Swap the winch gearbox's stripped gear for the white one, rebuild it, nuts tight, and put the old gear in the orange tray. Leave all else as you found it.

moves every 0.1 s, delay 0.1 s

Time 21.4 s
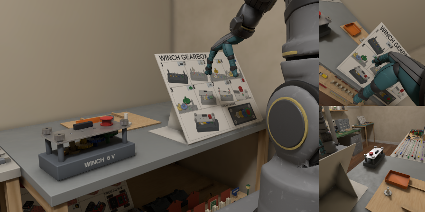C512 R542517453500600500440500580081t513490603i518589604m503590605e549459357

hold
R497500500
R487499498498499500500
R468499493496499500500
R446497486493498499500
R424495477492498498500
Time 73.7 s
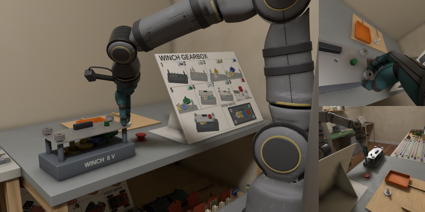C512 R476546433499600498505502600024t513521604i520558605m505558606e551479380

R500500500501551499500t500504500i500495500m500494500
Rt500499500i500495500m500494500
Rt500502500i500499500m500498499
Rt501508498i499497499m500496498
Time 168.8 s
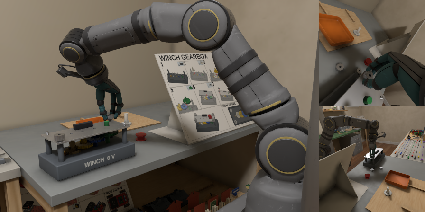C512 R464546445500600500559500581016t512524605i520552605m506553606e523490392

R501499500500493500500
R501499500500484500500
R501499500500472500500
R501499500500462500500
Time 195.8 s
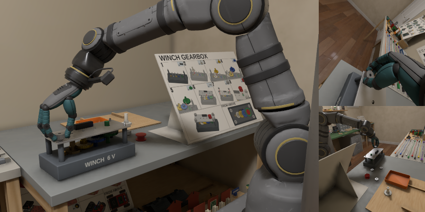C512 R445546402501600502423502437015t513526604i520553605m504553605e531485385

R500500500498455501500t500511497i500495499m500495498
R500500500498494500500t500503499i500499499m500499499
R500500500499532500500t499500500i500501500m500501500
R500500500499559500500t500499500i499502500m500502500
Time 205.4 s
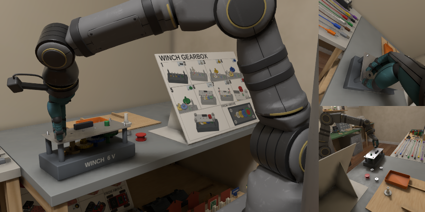C512 R444546402501600499459501591016t513524604i520553605m505552605e532484369

R501499499500434501500
R501499500501439501500t500513496
R501499500501443501500i498490497
R501499501500444501500m501491497
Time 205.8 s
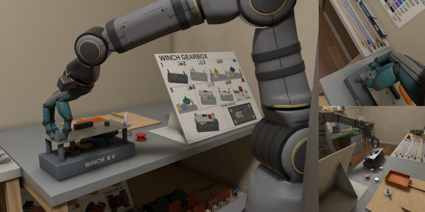C512 R445546402502600499409502541014t513526604i521553605m504553605e543480377

R501499501500443501500
R500499501499436501500
R500499500499430502500
R500499500498425502500e451520520
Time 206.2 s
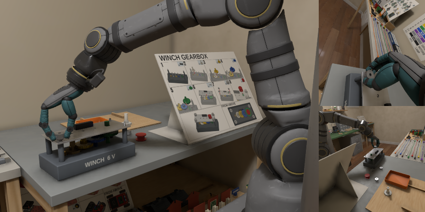C512 R445546402502600501405503469015t513526604i520553605m506553605e537482382

R500499500498427502500
R501499500498437502500
R501499501499461501500t501508498i499495498m500495498
R501499501499502501500t500502500i500499500m500499500
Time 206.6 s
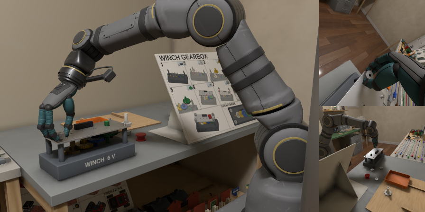C512 R444546402500600500443501418015t512524604i520552605m506552605e525487387

R501499501500539500500t500500499i500501500m500502500
R502499500500563500500t500499500i500502500m500503500
R502499501500570500500t500499500i500503500m500503500
R502499501500569500500t500498500i500503500m500503500
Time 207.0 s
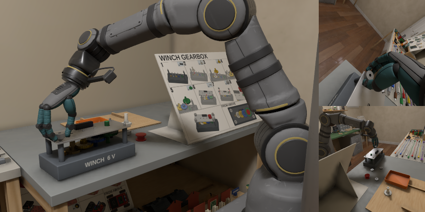C512 R445546402501600501413501451020t512522604i521554605m506555605e534483383

R501499501500564501500t500498500i500503500m500503500
R500498501500560502500t500499500i500502500m500502500
R499498500501557502500
R499498500501556502500
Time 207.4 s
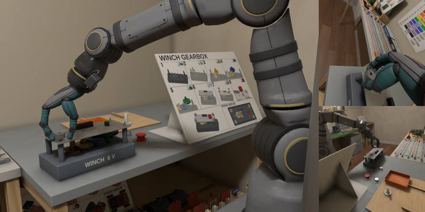C512 R445546402502600500401502510025t512521604i521558606m506558606e542480379

R498498500501559502500
R498497501501563502500
R498497502502569502500e469511475
R499497503502573501500i499498500m500498500
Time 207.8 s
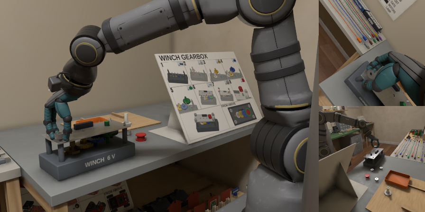C512 R445546402501600498433503574025t512521604i521558606m506559606e540481374

R499497502503576500500t501504501i499494500m500494500
R500498501502576500500
R500499499502560500500t500504500i500494499m500494499
R500500499502537500500t500500499i500499500m500494500
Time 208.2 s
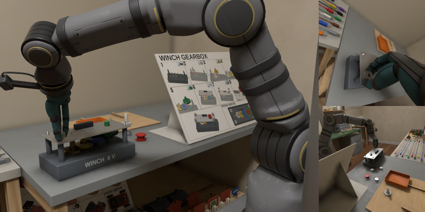C512 R444546402500600499499501600018t512522605i520553606m506554606e527487367

Rt501504499i500498499m499498499
Rt502510498i499495499m499495498
Rt502517496i499492498m499493496
Rt502517495i498490497m500491496
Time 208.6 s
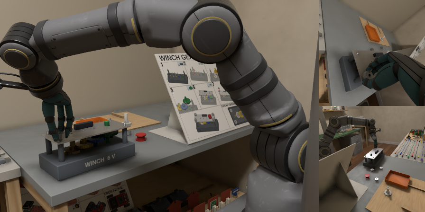C512 R444546402500600500521500598015t512525604i520553606m505553606e519493364

R501500501500497500500
R501500501499486500500
R501499501499472500500
R501499501499453500500
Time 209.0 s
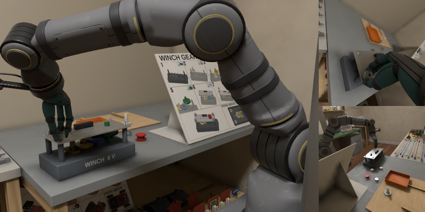C512 R444546402500600500510500600015t513525604i520553606m506552605e522490365

R501499501500438500500
R501500500500429500500
R501500500500427500500
R501500499500431501500
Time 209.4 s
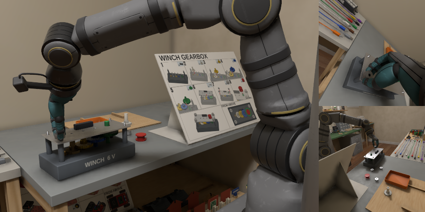C512 R445546402501600499451501587015t513525605i520553606m506552605e534483370

R501500499500437501500
R501500500500442501500
R501500500500445501500
R501500501500445501500
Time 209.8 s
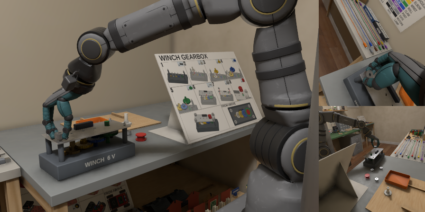C512 R445546402501600500404501528015t513526604i520553606m506553606e544480378

R501500501499441500500
R500500500499434500500
R500500500498428501500
R500499500498425501500e448523521
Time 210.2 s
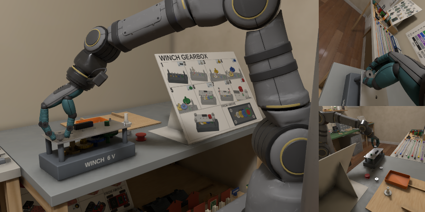C512 R445546402502600502408502461015t513526604i520553606m506553606e536482382

R501500500497431501500
R501500500498443501500t501513496m499492496
R501500500498478501500t500506499i499496499m500497499
R501500500499518500500t500501500i500501500m500501500
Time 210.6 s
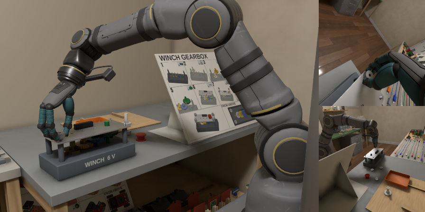C512 R444546402500600501449501414015t513524605i520552606m505552605e523489388

R502500500499551500500t500500499i500502500m500502501
R502500501499567500500t500500499i500503500m500503500
R502499501499570500500t501499500i500503500m500503500
R501499501500567500500t501497500i500504500m500504500
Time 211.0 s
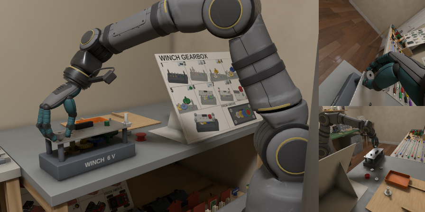C512 R445546402501600500409501458020t512523604i520556606m505556606e535482382

R500499501500562501500t500496500i500504499m500504499
R499498500500558502500t500497500i500503500m500503499
R499498500500556502500i500501500m500501500
R499498500501557502500
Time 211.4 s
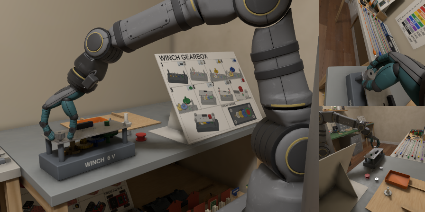C512 R445546402502600499403502523028t513520604i520560605m505560605e544480379

R498498501501561501500
R498497502502566501500e476507478
R498497502502571501500
R499497502503575501500t500503500i500496500m500496500
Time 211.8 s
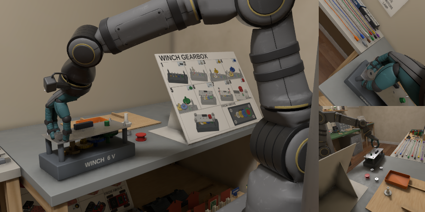C512 R445546402502600498432503573028t513519604i520559605m505560606e541480375

R499497502503577501500t500505500i500494500m500494500
R500498501502569500500m500494500
R500500500502539500500t500504500i500494500m500494500
R501500500501502500500t500499500i500494500m500494500
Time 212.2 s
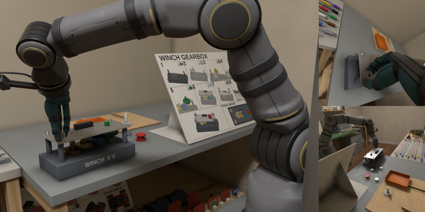C512 R444546402500600499504501600019t512523604i520554606m505554606e526488366

R501500500500466500500t501501499i500499499m500498499
R501500500500443500500t501508498i499497498m500497498
R500500499500430500500t501515496i499494498m500495497
R500499499500427500500t501517495i498492497m499493497
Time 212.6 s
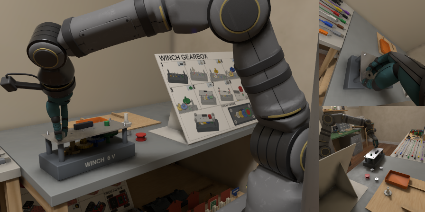C512 R445546402501600499462501593016t513524604i520553605m506552605e533483370

R501499499500431500500i499491497
R501499499500437501500
R501499500500441501500t501514496m500492497
R501499501500444501500i498490497
